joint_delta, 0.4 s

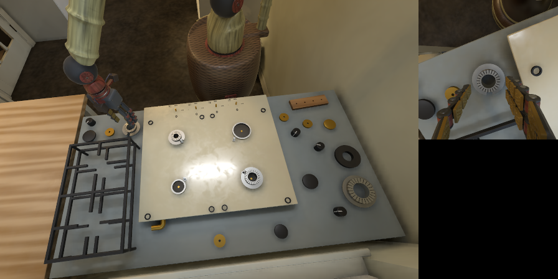R joints 61 17 37 87 0 39 -38, 310 -492 81, 0 0 -100, 39 92 0, 65. Torso joints 268. Base. Camera 781 -193 747, -42 5 -91, 18 98 -4

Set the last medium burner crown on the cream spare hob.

R500515508494500483500500 B500500500
